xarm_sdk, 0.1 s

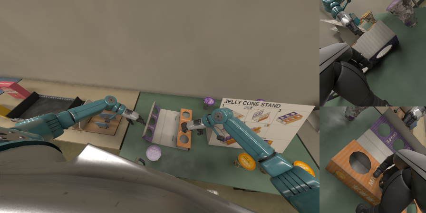R 409 -71 64, 2 -11 -99, -12 99 -11, 41, tips 15 8 118, 15 84 117, 6 44 74. L 370 262 36, 3 -28 -96, -12 95 -28, 59, tips 16 4 125, 15 -96 126, 6 -43 75. Base. Head 19 53. Camera 109 25 666, 56 20 -80, 33 -94 0
right.set_servo_cartesian([408.9, -71.5, 63.6, -173.5, 0.5, -173.1])
right.set_gripper_position(360)
right.move_thumb(15.0, 7.9, 117.9)
right.move_index(15.1, 83.6, 117.2)
right.move_middle(6.1, 43.6, 74.5)
left.set_servo_cartesian([370.2, 262.1, 36.5, -163.7, -0.1, -173.1])
left.set_gripper_position(526)
left.move_thumb(15.5, 4.5, 124.5)
left.move_index(15.2, -96.4, 126.1)
left.move_middle(6.2, -43.5, 74.6)
base.move(0.0, 0.0, 0.0)
head.move(19.4, 53.4)

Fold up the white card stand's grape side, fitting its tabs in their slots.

right.set_servo_cartesian([407.4, -75.5, 55.2, -172.1, 0.1, -173.1])
right.set_gripper_position(378)
right.move_thumb(15.0, 7.8, 117.9)
right.move_index(15.2, 87.6, 120.3)
right.move_middle(6.2, 43.6, 74.6)
left.set_servo_cartesian([372.7, 242.2, 41.1, -157.6, 0.2, -173.1])
left.set_gripper_position(531)
left.move_thumb(15.6, 4.5, 124.5)
left.move_index(15.2, -97.7, 125.8)
left.move_middle(6.2, -43.5, 74.9)
